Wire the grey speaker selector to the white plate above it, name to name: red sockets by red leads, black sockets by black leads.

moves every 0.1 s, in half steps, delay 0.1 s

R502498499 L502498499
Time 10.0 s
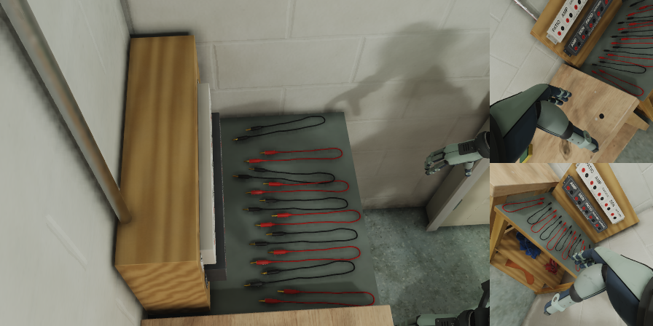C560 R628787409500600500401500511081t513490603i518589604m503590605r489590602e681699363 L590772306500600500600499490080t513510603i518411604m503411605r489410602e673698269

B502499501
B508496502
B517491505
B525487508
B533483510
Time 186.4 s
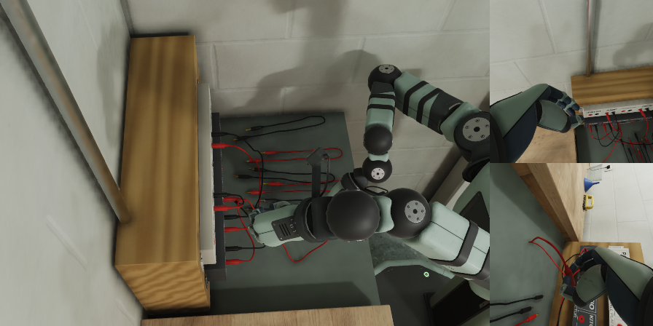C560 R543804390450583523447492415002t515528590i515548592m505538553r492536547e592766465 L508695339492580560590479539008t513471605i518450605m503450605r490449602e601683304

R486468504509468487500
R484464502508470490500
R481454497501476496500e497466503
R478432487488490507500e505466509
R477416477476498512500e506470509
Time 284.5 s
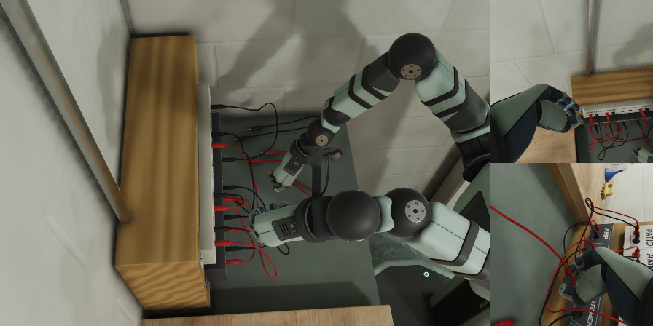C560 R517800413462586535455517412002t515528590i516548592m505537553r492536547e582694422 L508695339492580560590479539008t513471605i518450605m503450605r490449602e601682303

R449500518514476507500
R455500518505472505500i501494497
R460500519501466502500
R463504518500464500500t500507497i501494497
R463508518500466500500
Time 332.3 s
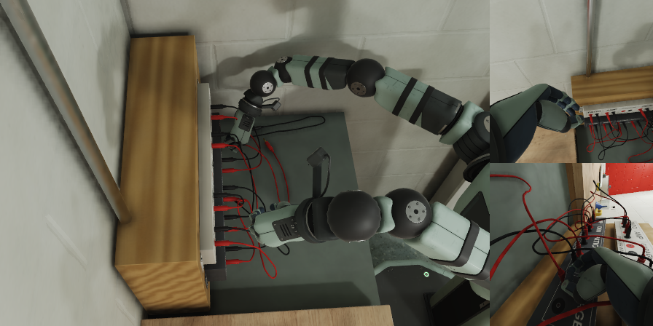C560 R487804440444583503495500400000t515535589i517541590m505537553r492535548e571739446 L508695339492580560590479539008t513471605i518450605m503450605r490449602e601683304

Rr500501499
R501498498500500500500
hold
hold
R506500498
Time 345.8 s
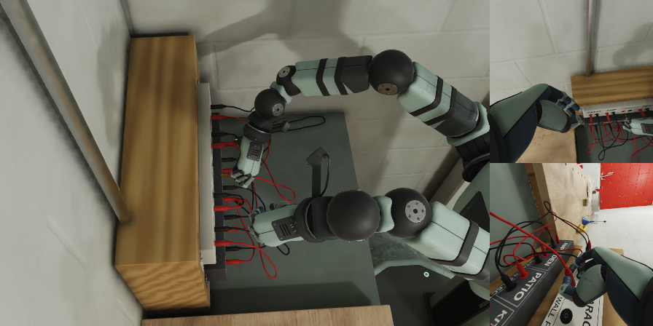C560 R491774399445583497506500400002t515528590i516548592m506538553r492536547e573704420 L508695339492580560590479539008t513471605i518450605m503450605r490449602e601682303

R501500498i501495497
hold
hold
hold
hold
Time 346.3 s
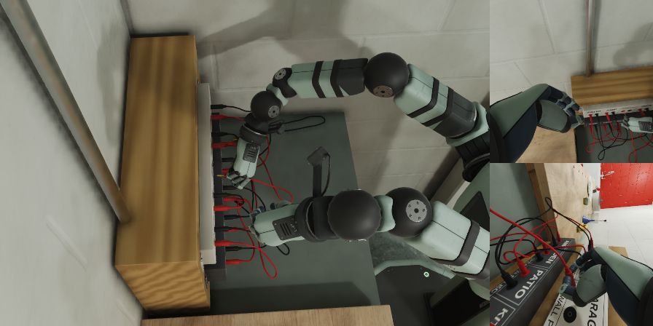C560 R490775399445583497506500400002t515528590i515548592m506538553r492536547e572706421 L508695339492580560590479539008t513471605i518450605m503450605r490449602e601682303

hold
hold
hold
R499498496
R494498493
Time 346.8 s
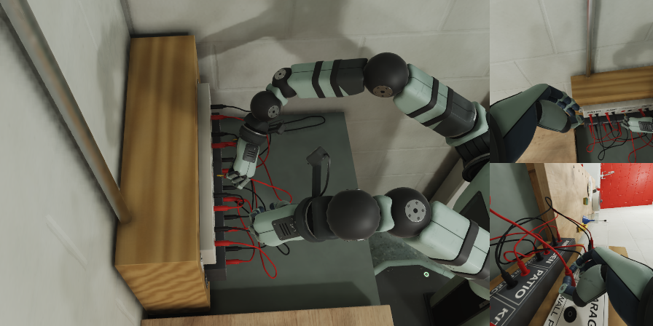C560 R490775399445583497506500400002t515528590i515548592m506538553r492536547e572706421 L508695339492580560590479539008t513471605i518450605m503450605r490449602e601682303

R492498494
R493498496
R493498498
R493498498
hold
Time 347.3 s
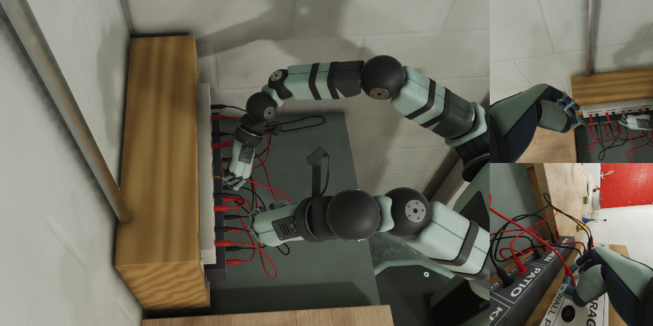C560 R487775398445583497506500400002t515528590i515548592m506538553r492536547e571709421 L508695339492580560590479539008t513471605i518450605m503450605r490449602e601682303

hold
hold
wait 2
R501500498
hold
hold
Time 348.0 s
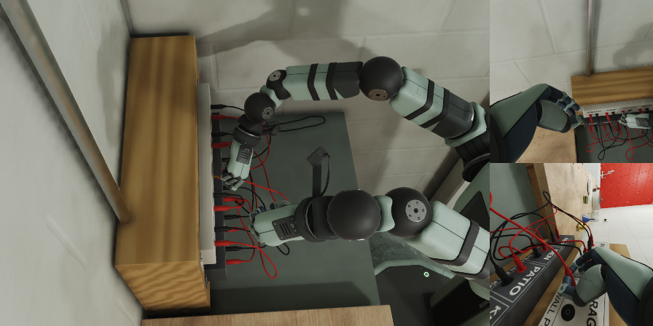C560 R486775398445583497506500400002t515528590i515548591m506538553r492536547e570709421 L508695339492580560590479539008t513471605i518450605m503450605r490449602e601682303

hold
hold
R499490502t499506497i501494497
R495484505
R492488502
R489494499t501508497i502492496
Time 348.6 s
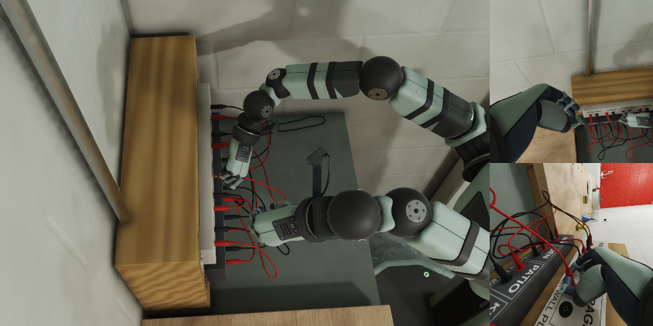C560 R486774398445583497506500400002t514528590i515548591m506538553r492536547e570710422 L508695339492580560590479539008t513471605i518450605m503450605r490449602e601682303

R491498498t501509496i502491495
R493498498t501511495i502490494
Rt501512494i501489493
R499498496t501509496i500490495
Rt500503499i499496498
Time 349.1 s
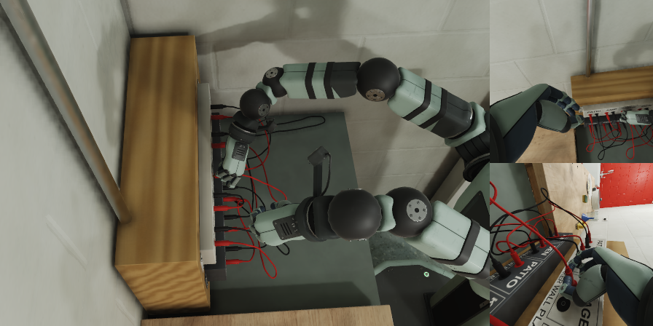C560 R484773399445583497506500400001t515529590i519547591m506538553r492536547e569712423 L508695339492580560590479539008t513471605i518450605m503450605r490449602e601682304

Rt500499500i499500500
Ri499501500
Rt499499500i499502500
Rt500499500
Rt499497500i499503500
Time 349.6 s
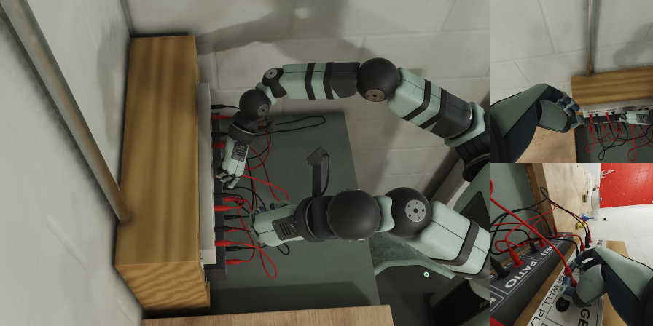C560 R483773398444583497506500400004t515527590i517549592m506538553r492536547e569712422 L508695339492580560590479539008t513471605i518450605m503450605r490449602e601682304

R506498498t500494501i499506500m500499503r500499502
Rt499496500i498505500m500500505r500499504
Rt500499500m500500506r500499504
Rm500500505r500499505
Rm500500504r500499504
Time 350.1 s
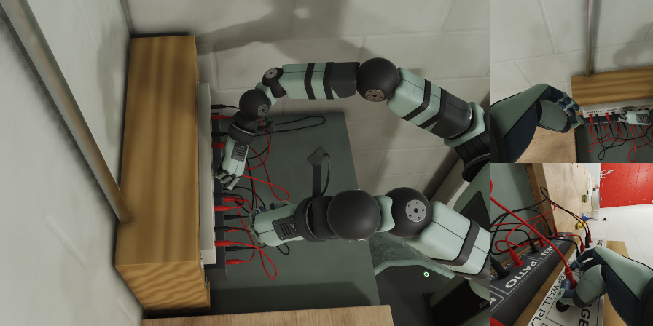C560 R483773398445583497506500400012t514522590i515555592m506537557r492535550e569712422 L508695339492580560590479539008t513471605i518450605m503450605r490449602e601682303

R506498498t500501500m500499503r500499503
R512498499r500499502
R521498501t500501500i500499500
R527498501t500502500i500498500
R529496501t501506498i501494497m500500499r500500499
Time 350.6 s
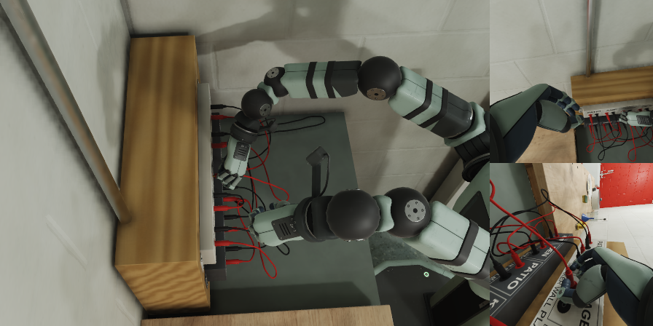C560 R485773399445583497506500400010t514523590i515555592m506536562r492534555e570710422 L508695339492580560590479539008t513471605i518450605m503450605r490449602e601682303

R520496499t500501500i500499500m500500501r500501500
hold
Rr500500501
hold
Rt500500501i500498500
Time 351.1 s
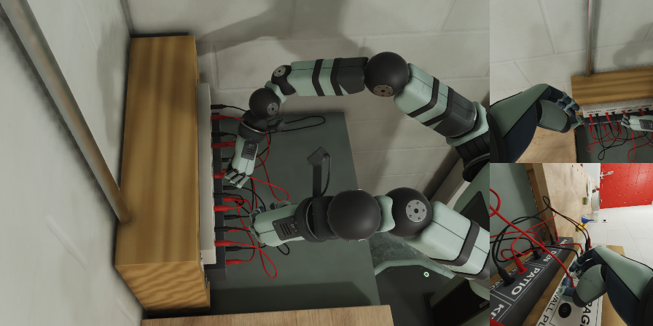C560 R489773399445583497506500400007t514525590i515553591m506536563r492534555e572706421 L508695339492580560590479539008t513471605i518450605m503450605r490449602e601682303

Rt500504500i500495500
R501500498t500505500
R501500498i500495500
Ri500495500
Rt500502500i500495500
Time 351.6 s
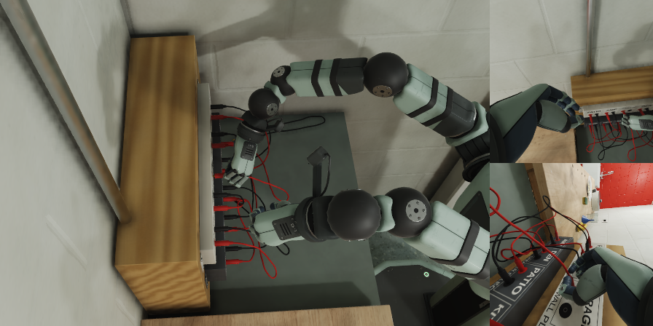C560 R489773399445583497506500400001t514529591i515548592m506536563r492534556e572707421 L508695339492580560590479539008t513471605i518450605m503450605r490449602e601682303

Rt500503500i501495500
Rt501503498i501496497
Rt502513492i503487491m500500498r500500498
Rt504521485i505480483m500500497
Rt503522484i505479482r500500497
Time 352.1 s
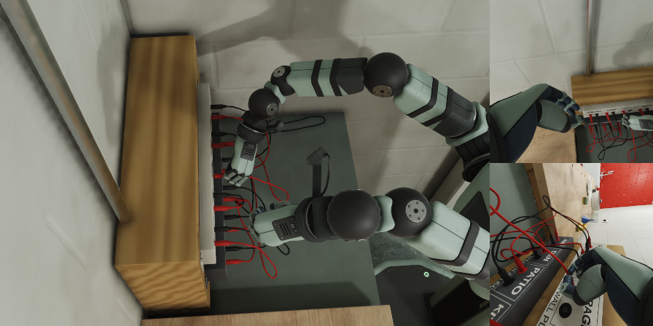C560 R488773399445583497506500400000t515530590i516545592m506536562r492534555e572707421 L508695339492580560590479539008t513471605i518450605m503450605r490449602e601682303

Rt503518489i504483487m500500497
R501496498t502514492i503487491m500500497r500500498
R499496496t501511494i502489493r500500498
R495496495t501513493i502488492m500500497r500500498
R489498497t502515491i503486490r500500498
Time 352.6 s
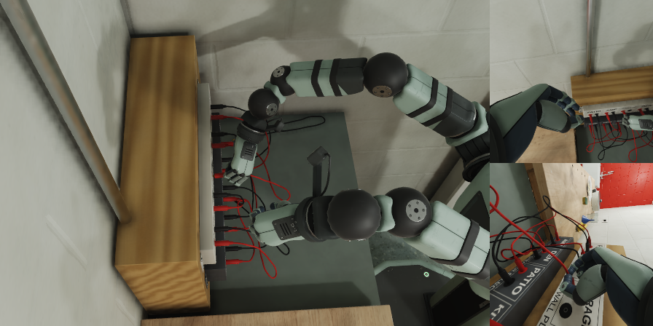C560 R488773399445583497506500400000t515531590i516543591m506536557r492534552e572707421 L508695339492580560590479539008t513471605i518450605m503450605r490449602e601682303

R482498496t502518489i503484487m500500497r500500498
R478498495t503520487i504482485r500500498
R477496498t503522486i505480484m500501498r500501498
R482496501t503523484i505479482
R484494500
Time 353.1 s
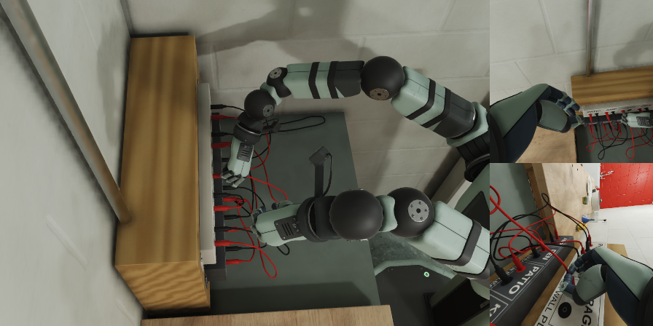C560 R487774398446584497506500400000t515531589i516543590m506537554r492534549e570711422 L509695339492580560590479539008t513471605i518450605m503450605r490449602e601683304

Rm500501499r500501499
hold
hold
hold
hold
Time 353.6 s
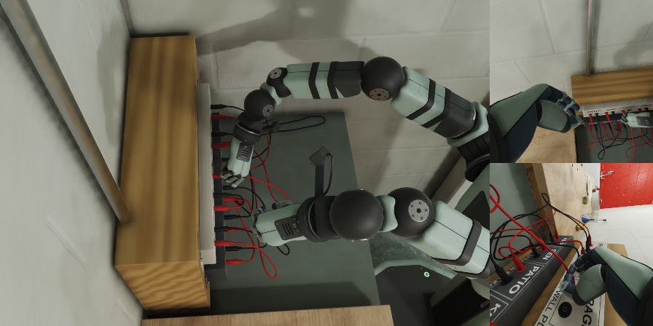C560 R487774398445584497506500400000t515532589i516543590m506538552r492536547e570711422 L509695339492580560590479539008t513471605i518450605m503450605r490449602e600683304

hold
R491496498i505479483
R499500498t502518489i504484488m500499502r500500501
R501500498t500506497i501497497m500499506r500499504
R501498498t499494501i498510501
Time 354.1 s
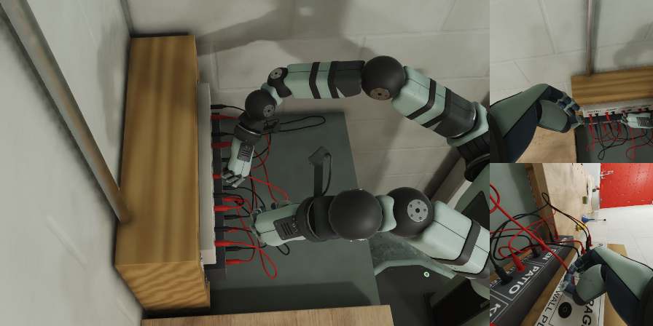C560 R487774398445583497506500400000t515532589i516543591m506538553r492536547e570709421 L508695339492580560590479539008t513471605i518450605m503450605r490449602e600683304

R501494498t499492502i498512501m500500505r500499505
R506490498t499490502i498512501m499500505r500499505
R519482503t499494501i499506500
R534476510t500502500i500498500
R552480523500506494500m500500501
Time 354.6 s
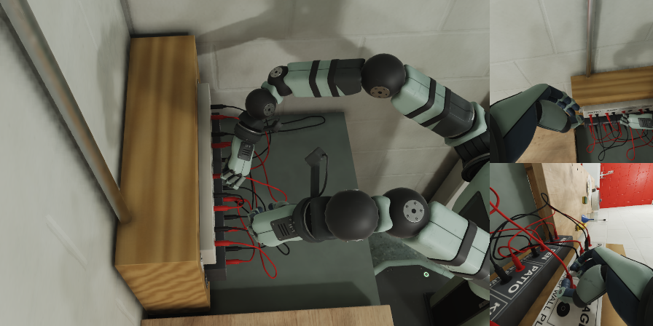C560 R488772399445583497506500400011t514522591i514556591m505537561r492534555e572706421 L507695339492580560590479539008t513471605i518450605m503450605r490449602e601682303

R568490538499512488500t500505500i500495500
R578496545500518484500i500495500
R582500551499520482500t500502500i500495500
R583504555499520480500i500496500
R579510557499520480500t500502500i500497500
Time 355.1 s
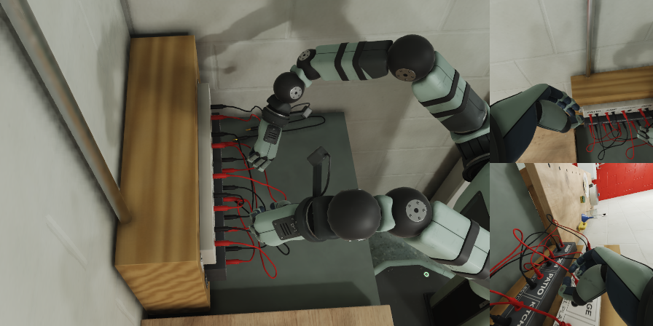C560 R506770410454589503493499400003t514528591i515550592m505537562r492534555e583693422 L508695339492580560590479539008t513471605i518450605m503450605r490449602e601682303

R570522562498524486500t500503500
R559538567498526492500t500499500
R545552569499526496500t501504497i501494497m500500499r500500499
R535560567499526498500t500501500i500499500m500500501r500500501
R530566566499528498500t500503499i500498499m501500500r499500500
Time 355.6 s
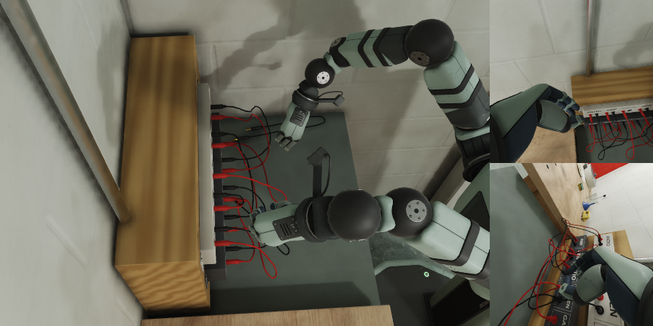C560 R524778428465593510470499405000t514530590i516547591m505537562r492534555e590689427 L508695339492580560590479539008t513471605i518450605m503450605r490449602e601682304

R528566567500528500500t500500501i500502501m500500501r500500501
R524566566500528500500
R519568565500530500500t500500501
R512566561503532503500
R506564554503532505500
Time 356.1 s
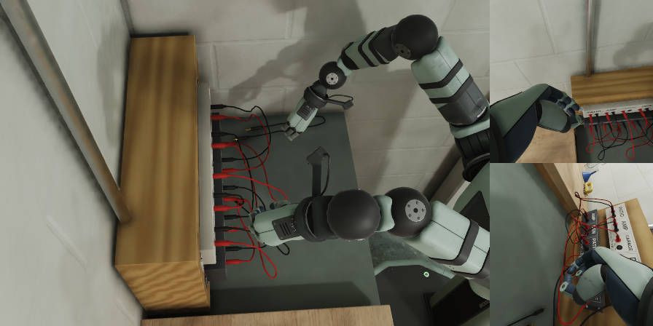C560 R531797447470594518446498416000t515531590i516547591m505536563r492534556e587698439 L508695339492580560590479539008t513471605i518450605m503450605r490449602e601682303

R501566551503534505500
R499566550503534505500
R497564552504534507500
R497564552504534507500
R497566552505534505500
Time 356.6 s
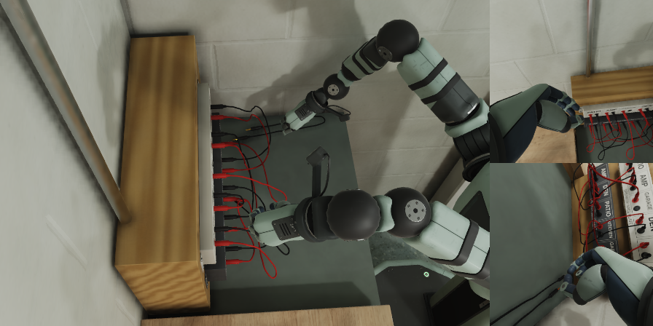C560 R531816463473591530422497438000t515532591i516547592m505536563r492534556e582711448 L508695339492580560590479539008t513471605i518450605m503450605r490449602e601682303

R493566550505534505500
R481562544508530506500
R469556537510522508500
R456540520510512508500
R448522506512506507500
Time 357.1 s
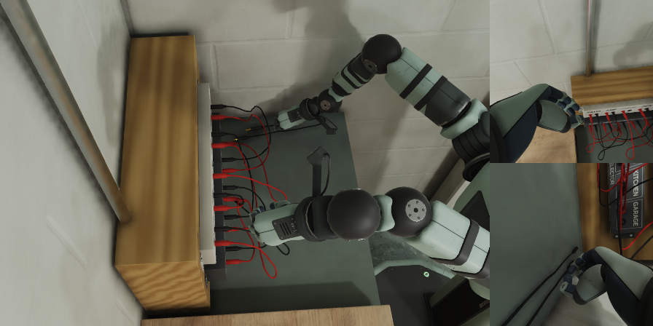C560 R527834477478588543408496462000t515532591i516547592m505536563r492534556e578728453 L508695339492580560590479539008t513471605i518450605m503450605r490449602e601682303

R453508496510502508500
R469502494508500506500
R484500496
hold
hold
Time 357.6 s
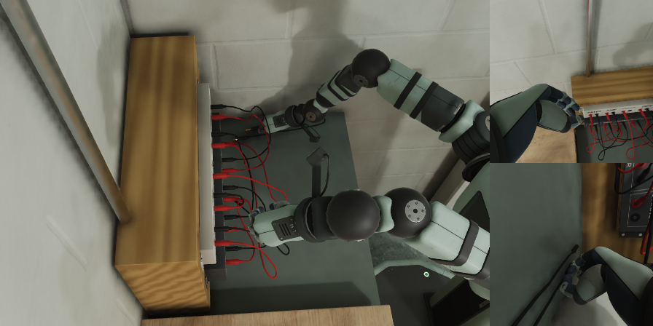C560 R516838478475583550407494464000t515532591i516547592m505536563r492534556e574735449 L508695339492580560590479539008t513471605i518450605m503450605r490449602e601682303

hold
hold
hold
R502496499
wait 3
R506506500502500499500
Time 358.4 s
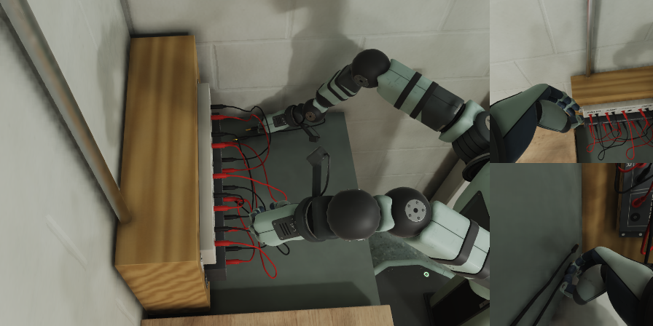C560 R516838478475583550407494464000t515532591i516547592m505536563r492534556e574735449 L508695339492580560590479539008t513471605i518450605m503450605r490449602e601682303

R509516504
R507516502502500499500
R503514497
R502506485500496500500
R507504471499494498500
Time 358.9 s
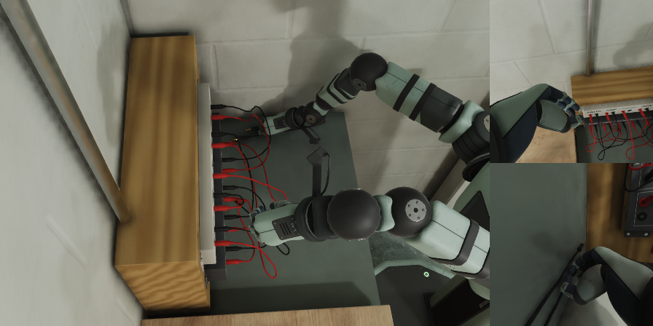C560 R516841479475582551407494464000t514532590i516546591m505536563r492534556e573738449 L508695339492580560590479539008t513471605i518450605m503450605r490449602e601682303

R510502460500494500500i499501501e496496493
R512502451500492500500e496494493
R513502447499490498500i499502501
R513502447499490498500
R513504449500492500500t501500500
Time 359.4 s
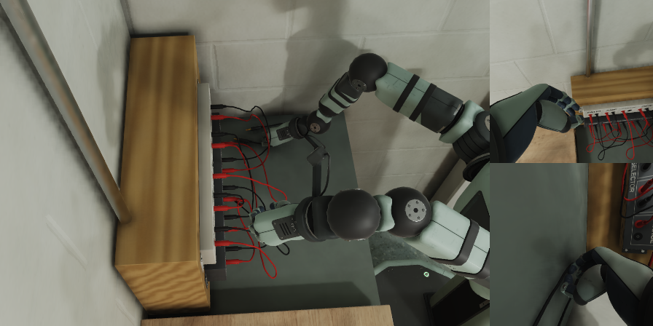C560 R518841467472583549410495457000t514532590i515547591m505536563r492534556e572736447 L508695339492580560590479539008t513471605i518450605m503450605r490449602e601682303

R512504451500492500500t502499500
R510502460499492498500
R509502471499494498500t502499501
R505496488
R502486501500498500500t501497501i499504501
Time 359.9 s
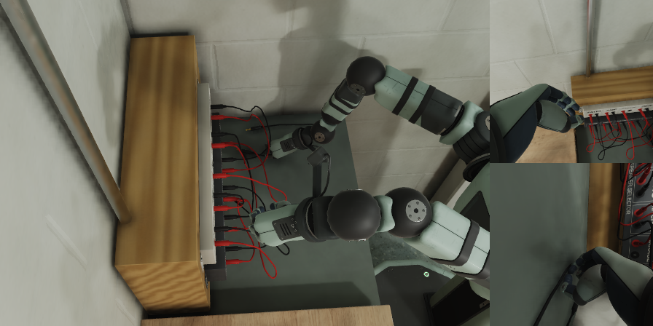C560 R520841458469583547413495451000t515531590i515548592m505536563r492534556e570734443 L508695339492580560590479539008t513471605i518450605m503450605r490449602e601682303

R491478506500492500500t501493500i499506500
R479472506500486500500t499492500i499507500
R473478509t499495500
R474486511501496502500
R486492508
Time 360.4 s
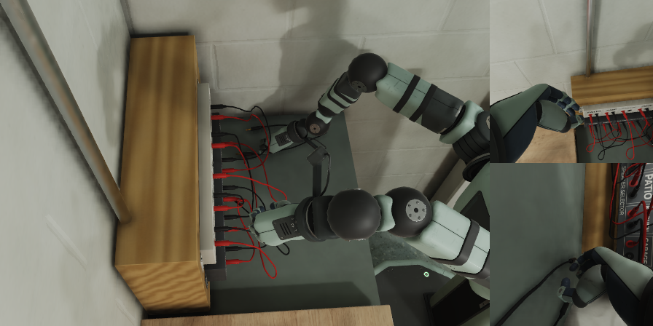C560 R515837460466583545416495445009t515524591i514555592m505536563r492534556e570732443 L508695339492580560590479539008t513471605i518450605m503450605r490449602e601682303

hold
hold
hold
R490496494500486500500t500498500i500501500
R477494490500472500500
R474496488500468500500
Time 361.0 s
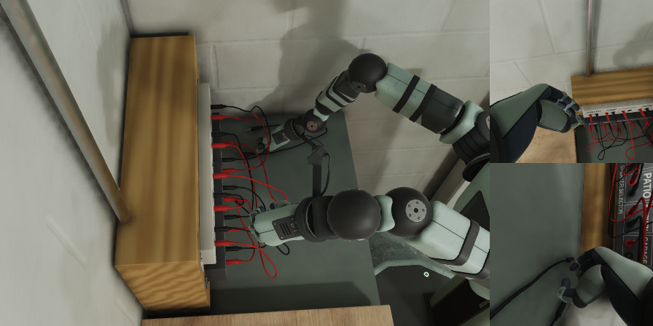C560 R513836460463583543419494441010t515524591i514556592m505536563r492534556e570733444 L508695339492580560590479539008t513471605i518450605m503450605r490449602e601682303

R474498488500466500500
R472502489500466500500
R467504486500468500500
R469506485500472500500
R476506488500478500500
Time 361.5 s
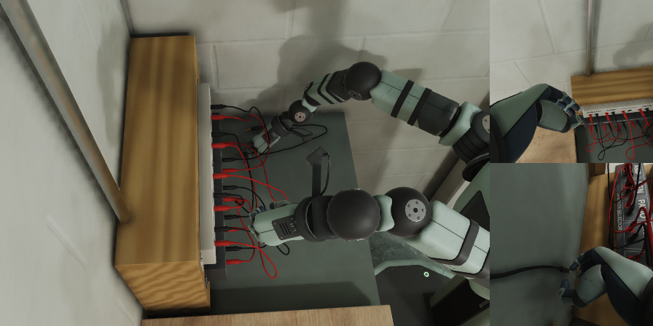C560 R502837457452583528444495418012t514522591i514557592m505536563r492534556e570744445 L508695339492580560590479539008t513471605i518450605m503450605r490449602e601682303

R488502493501488502500
hold
hold
R501496498500500500500
hold
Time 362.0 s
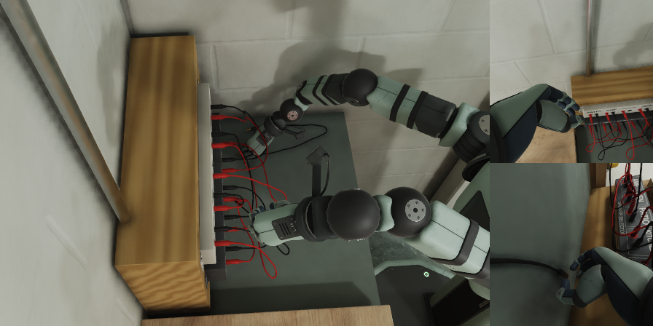C560 R500838455449583524450495413012t514522591i514557592m505536563r492534556e570747445 L508695339492580560590479539008t513471605i518450605m503450605r490449602e601682303

hold
hold
R495496497500506500500
R490496494500510500500
R492496494
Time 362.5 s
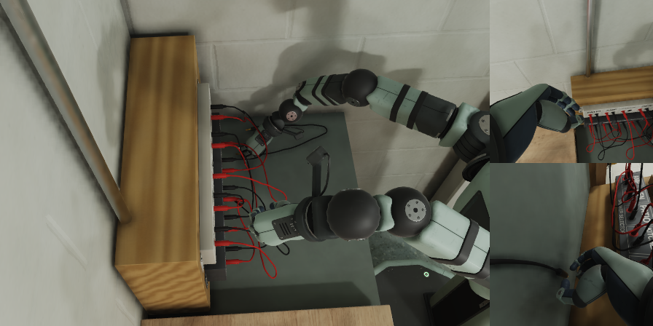C560 R499838455450583525448495415012t514522591i514557592m505536563r492534556e570747445 L508695339492580560590479539008t513471605i518450605m503450605r490449602e601682303

R499498496
hold
hold
R506508498
R506518500500502500500
R504518501
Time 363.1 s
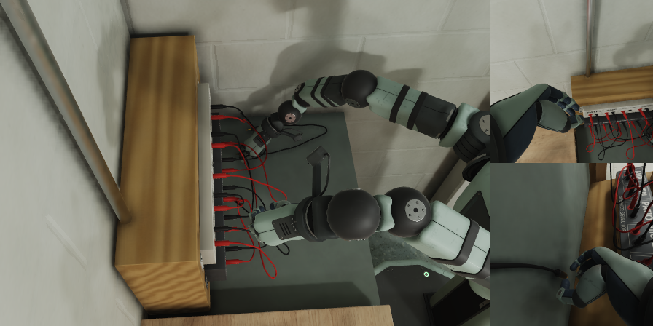C560 R498839455451583526447495416012t514522591i514557592m505536563r492534556e569747444 L508695339492580560590479539008t513471605i518450605m503450605r490449602e601682303

R504516499t500502500i500497500
R503508497t500505500i501494500
R503506497
Ri501494499
R504506499502500499500i501494499
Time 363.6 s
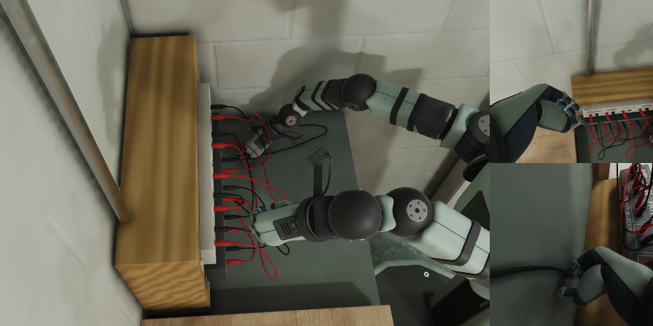C560 R498842455450583526446494416007t514525590i515553592m505536563r492534556e569751444 L508695339492580560590479539008t513471605i518450605m503450605r490449602e601682303

Rt501502500
Rt501499499i500498499
Rt502503498i501496497m500500498r500500498
Rt502507497i502493496m500500497
R506506500r500500497
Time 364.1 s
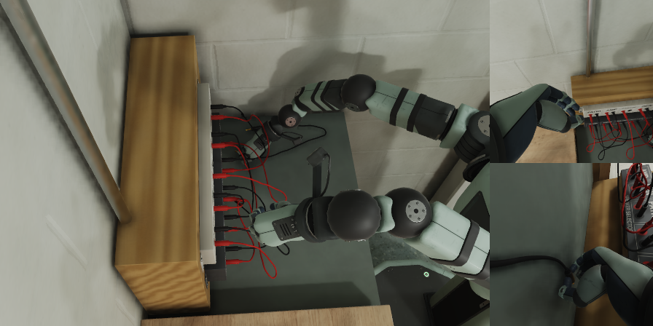C560 R498842455450582527446494416004t514526589i515550591m505536562r492534555e569751444 L508695339492580560590479539008t513471605i518450605m503450605r490449602e601682303

Rt501507498i501492497m500500497
Rr500500498
Rt501507498m500500497r500500498
Ri501491497r500500498
Rm500500497r500500498
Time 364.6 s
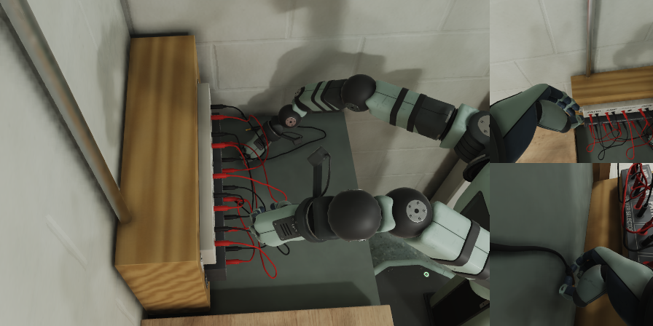C560 R498842455450582527446494416001t514529589i516549591m505537558r492534552e569751444 L508695339492580560590479539008t513471605i518450605m503450605r490449602e601682303

hold
Rt502507497m500500498r500500498
R504504501t502509496i502490495m500501498
R506490500t502511495i502488494r500501498
R514472498t502511494
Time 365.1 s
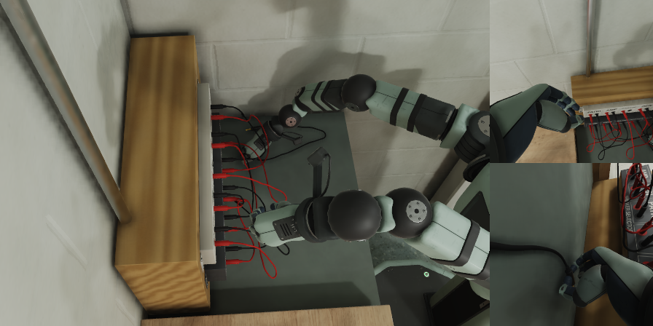C560 R498842455450582527446494416002t514528589i515548591m505537554r492534549e569751444 L508695339492580560590479539008t513471605i518450605m503450605r490449602e601682303

R539460492499500496500t501512495m500501499
R571464487497498490500t501507498i499492496r500501499
R590472486496498486500t501505498i498493496e511440510
R598476486494500487500t502507497i499492495e513448509
R600478488494500485500t503509496i502490494r499501500e511452501
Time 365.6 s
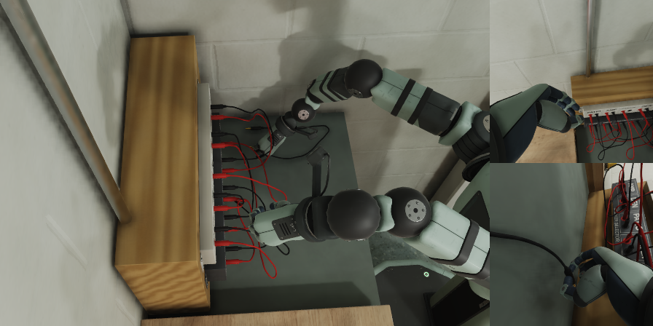C560 R512834453456586525446497416002t513529590i516548592m505538553r492535547e570736444 L508695339492580560590479539008t513471605i518450605m503450605r490449602e601682303

R595476485494498485500t502511495i502489493e512452499
R571456473496498486500i500488492
R545430459497498488500t503512494i497488491
R522414451497498490500
R507410450498498492500
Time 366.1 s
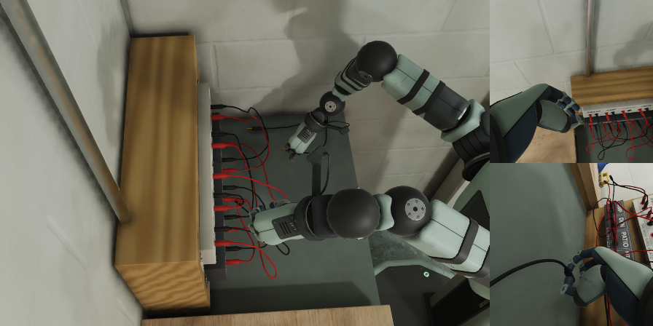C560 R533824447466592520447499415001t513529589i518547592m505538553r491536547e574718441 L508695340492580560590479539008t513471605i518450605m503450605r490449602e601682303

R496412462498496494500t504511495i501488492
R485418475501494498500t503507497i501492495r500500499
R467444507510490506500t502505499i500494497
R450474536517484516500t502505498
R441492549518480520500
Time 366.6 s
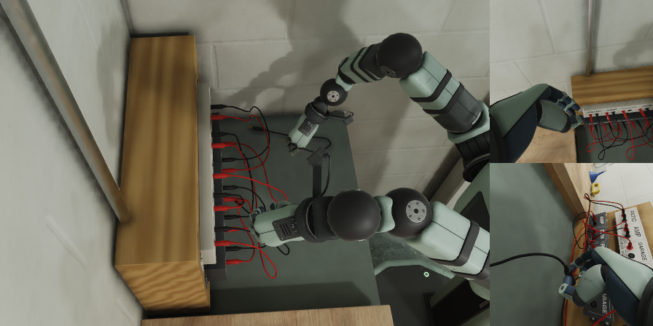C560 R530802440467592521451502413002t515528590i516548592m505538553r491536546e579701429 L508695339492580560590479539008t513471605i518450605m503450605r490449602e601682304

R436496548516478521500
R424498533510476516500t501507497r500500501
R413498515506474509500t501508496i502492495
R409498499503472503500t500507497i501493496
R411500493501472502500t500508496i501492495
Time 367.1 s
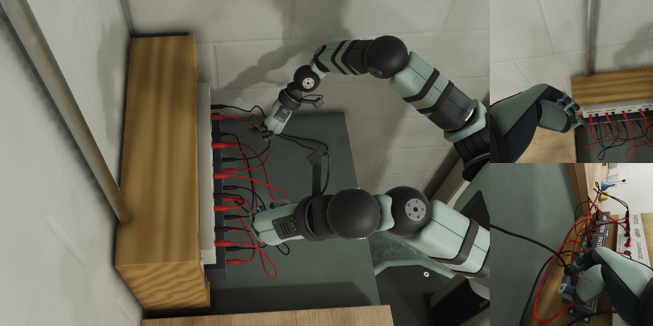C560 R509801450449583522471507405002t516528590i515548592m505538553r491536547e575712437 L508695340492580560590479539008t513471605i518450605m503450605r490449602e601682303

R426510495501480502500t501509496i502491494e489590542
R446518500501488502500t500511495i502488493
R472522503t501513494i503487492
R492524502t501514493i501486491
R500514500t501510496i500489494
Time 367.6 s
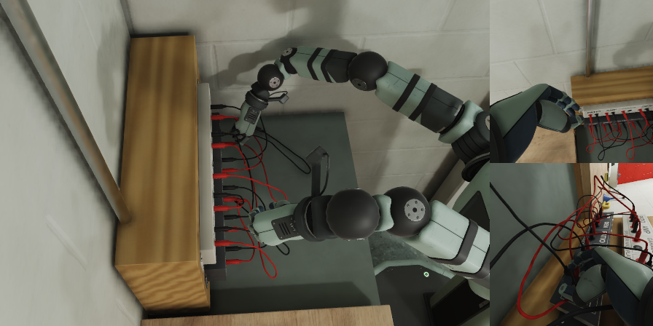C560 R491806450447584513487507401002t514529590i517547592m505538553r491536547e571733445 L508695340492580560590479539008t513471605i518450605m503450605r490449602e601682303

Rt501511495i502489493
R501502496t502512494i502487492
Rt502514493i501486491
hold
hold
